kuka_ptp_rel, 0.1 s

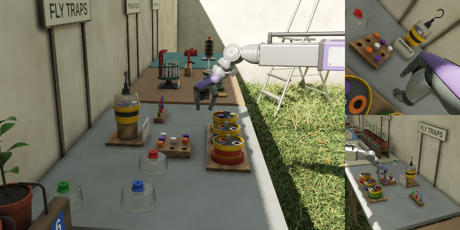R joints 25 87 176 19 -55 -35, 752 -256 132, -2 -2 -100, 100 6 -2, 13, tips 15 24 122, 15 70 123, 7 35 82, -8 31 75, -18 32 67. Torso joints 672. Base. Camera 822 1071 521, 4 -95 -30, -100 -4 0

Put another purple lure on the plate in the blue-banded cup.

PTP_REL {A1 -2.79, A2 -0.60, A3 5.8, A4 -5.94, A5 1.73, A6 10.43}
GRIP(13.6)
